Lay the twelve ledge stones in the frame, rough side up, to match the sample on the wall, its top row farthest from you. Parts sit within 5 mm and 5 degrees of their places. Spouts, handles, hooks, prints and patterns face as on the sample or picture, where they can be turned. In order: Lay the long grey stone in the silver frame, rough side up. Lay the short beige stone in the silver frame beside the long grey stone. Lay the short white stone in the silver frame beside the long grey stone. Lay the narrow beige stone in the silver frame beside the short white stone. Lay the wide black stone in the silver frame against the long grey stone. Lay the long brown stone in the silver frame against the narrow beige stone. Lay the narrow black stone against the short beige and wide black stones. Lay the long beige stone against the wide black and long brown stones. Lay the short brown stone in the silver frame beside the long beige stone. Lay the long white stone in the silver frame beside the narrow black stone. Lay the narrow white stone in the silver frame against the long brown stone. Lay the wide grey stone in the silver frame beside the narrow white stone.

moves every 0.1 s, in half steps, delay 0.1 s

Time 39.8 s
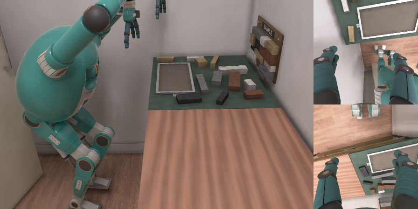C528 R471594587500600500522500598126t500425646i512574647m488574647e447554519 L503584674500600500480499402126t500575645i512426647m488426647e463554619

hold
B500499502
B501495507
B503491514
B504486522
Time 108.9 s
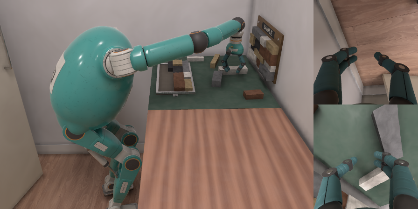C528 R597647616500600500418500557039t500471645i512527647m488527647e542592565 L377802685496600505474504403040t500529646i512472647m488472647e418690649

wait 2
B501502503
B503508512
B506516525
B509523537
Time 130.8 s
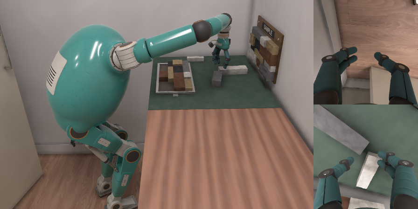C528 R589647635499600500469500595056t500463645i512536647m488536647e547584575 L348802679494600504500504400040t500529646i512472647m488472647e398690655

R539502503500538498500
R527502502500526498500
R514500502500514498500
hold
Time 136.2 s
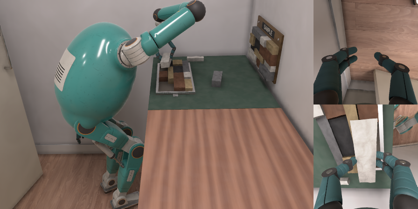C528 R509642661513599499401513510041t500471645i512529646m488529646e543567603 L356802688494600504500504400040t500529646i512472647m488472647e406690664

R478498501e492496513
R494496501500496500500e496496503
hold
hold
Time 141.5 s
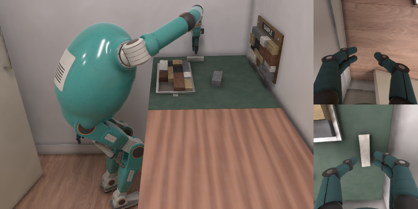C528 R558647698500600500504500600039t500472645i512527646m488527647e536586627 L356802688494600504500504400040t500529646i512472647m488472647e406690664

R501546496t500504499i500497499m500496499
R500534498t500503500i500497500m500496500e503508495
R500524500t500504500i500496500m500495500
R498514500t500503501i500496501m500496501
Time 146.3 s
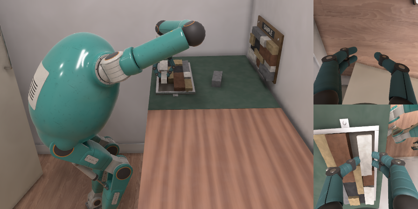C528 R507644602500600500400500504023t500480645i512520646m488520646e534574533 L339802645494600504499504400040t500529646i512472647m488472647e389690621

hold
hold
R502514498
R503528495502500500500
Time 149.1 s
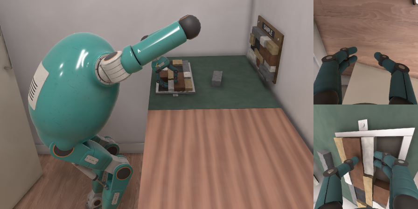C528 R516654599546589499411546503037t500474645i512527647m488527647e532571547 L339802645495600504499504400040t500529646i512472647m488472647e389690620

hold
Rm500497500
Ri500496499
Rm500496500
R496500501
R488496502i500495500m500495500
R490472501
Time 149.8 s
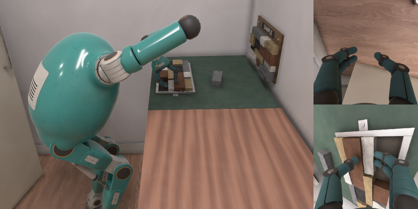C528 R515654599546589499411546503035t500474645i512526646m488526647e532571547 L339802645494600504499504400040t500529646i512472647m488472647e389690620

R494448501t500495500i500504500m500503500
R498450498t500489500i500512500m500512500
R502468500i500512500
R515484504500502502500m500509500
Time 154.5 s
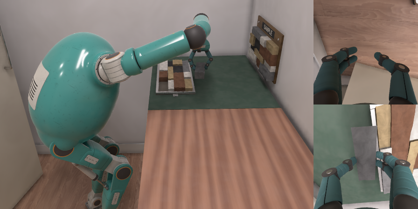C528 R552640612502600500402502517041t500471645i512529646m488529646e536578539 L339802645494600504499504400040t500529646i512472647m488472647e389690621

R392496476498490500500e493478477
R390500479500492500500e494482485
R392504478500492498500e493482493
R398506479500492498500e492484503
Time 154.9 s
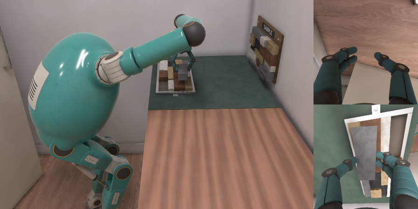C528 R529639607504600500401504511041t500471645i512529646m488529646e534574534 L339802645494600504499504400040t500529646i512472647m488472647e389690620

R409506482498492500500e493486511
R427508486498494502500e496490513
R448504491500496500500e496492513
R469502494500496500500e497494508
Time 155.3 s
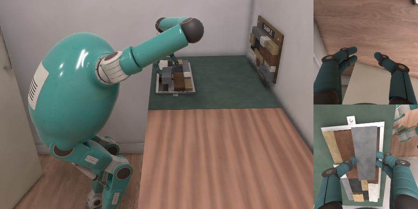C528 R508642603505600500400505505041t500471645i512529646m488529646e533571536 L339802645494600504499504400040t500529646i512472647m488472647e389690620

R486498498
hold
hold
hold
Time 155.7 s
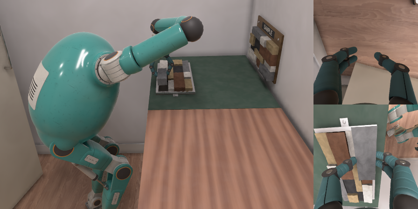C528 R505642603505600500400505503041t500471645i512529646m488529646e533570536 L339802645494600504499504400040t500529646i512472647m488472647e389690621

R500506500
R500516502
R500528502
R500530500
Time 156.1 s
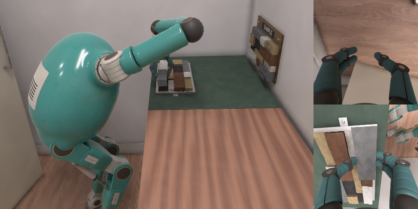C528 R505645603505600500400505503041t500471645i512529646m488529646e534572538 L339802645494600504499504400040t500529646i512472647m488472647e389690621

R503520504
R505506509
R505502509
R503504504
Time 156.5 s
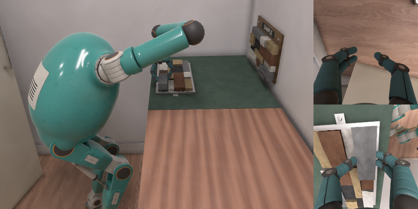C528 R506650604505600500400505503041t500471645i512529646m488529646e534575539 L339802645494600504499504400040t500529646i512472647m488472647e389690621

R500506500
R500508498
R500508498
R500506498
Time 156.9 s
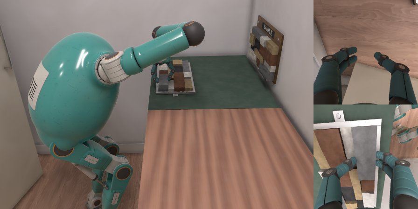C528 R506652604505600500400505503041t500471645i512529646m488529646e535576539 L339802645494600504499504400040t500529646i512472647m488472647e389690621

hold
hold
hold
R500500500t500513497i500490498m500490498
R500502500t500501500i500499500m500499500
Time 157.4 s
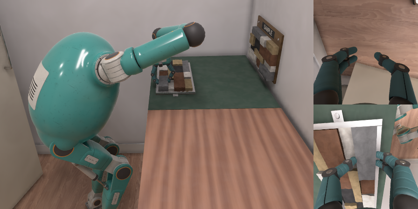C528 R506653604505600500400505503041t500471645i512529646m488529646e535577540 L339802645494600504499504400040t500529646i512472647m488472647e389690621

Rt500499500i500502500m500502500
Rt500498500i500503500m500503500
Rt500498499i500504500m500504500
Rt500496499i500505500m500505500
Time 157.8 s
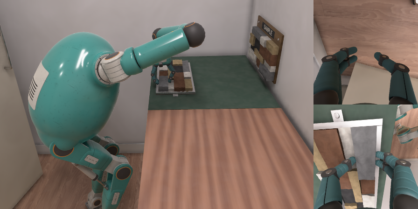C528 R506654604505600500400505503046t500468646i512530647m488530647e535577540 L339802645494600504499504400040t500529646i512472647m488472647e389690621

Rt500496500
R500498498
R500488498e495488497
R500476500t500496500i500504500m500504500e493482495
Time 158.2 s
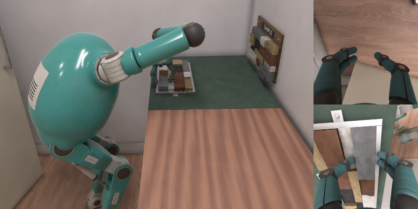C528 R506654604505600500400505503054t500464645i512535647m488535647e535577539 L339802645494600504499504400040t500529646i512472647m488472647e389690621

R500464502t500488500i500512500m500512500e493480493
R500458500t500488500i500512500m500512500e491480493
R506450501e492478487
R515448504500500502500e492480485
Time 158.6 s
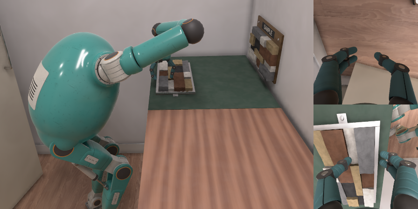C528 R506646604505600500400505503072t500455646i512543647m488543647e533572538 L339802645494600504499504400040t500529646i512472647m488472647e389690621

R525448507i500502500m500502500
R533454508501500504500
R538460511501500504500
R540466511499500504500
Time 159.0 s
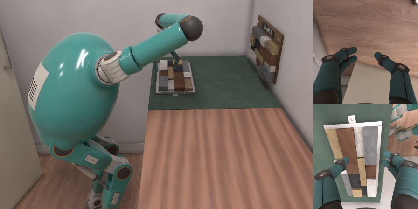C528 R511635605503600500400503503079t500451646i512547647m488547647e532569535 L339802645494600504499504400040t500529646i512472647m488472647e389690620

R536474509
R531482508500500502500
R525488507500500502500
R519492506
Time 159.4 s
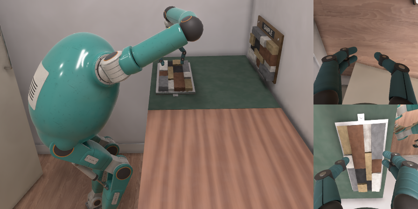C528 R520629607500600500400500503079t500451646i512548647m488548647e532570534 L339802645494600504499504400040t500529646i512472647m488472647e389690620

R510496503
R504500501500500500500
hold
hold
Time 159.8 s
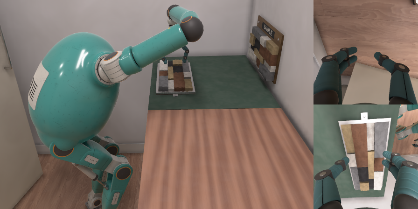C528 R522628608500600500400500503079t500451646i512548647m488548647e533570534 L339802645494600504499504400040t500529646i512472647m488472647e389690620

hold
hold
hold
hold
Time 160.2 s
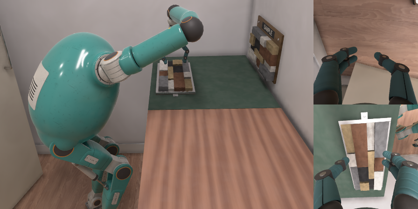C528 R522628608500600500400500503079t500451646i512548647m488548647e533570534 L339802645494600504499504400040t500529646i512472647m488472647e389690620

hold
hold
hold
hold
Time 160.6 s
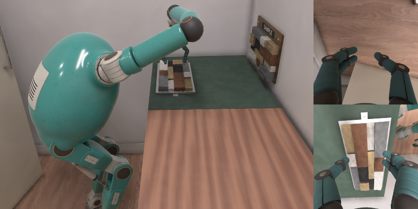C528 R522628608500600500400500503079t500451646i512548647m488548647e533570534 L339802645494600504499504400040t500529646i512472647m488472647e389690620

done
